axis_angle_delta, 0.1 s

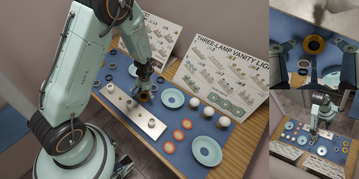R 383 13 44, -1 0 -100, 18 98 0, 95, tips 0 -55 146, 48 28 147, -48 28 147. Base. Camera 41 -279 743, 39 42 -82, 69 -72 -4

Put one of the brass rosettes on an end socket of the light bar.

position: 0.0 0.0 -0.3; gripper: 9.0; thumb: 0.0 0.6 0.0; index: -0.5 -0.3 0.0; middle: 0.5 -0.3 0.0
base: 0.0 0.0 0.0
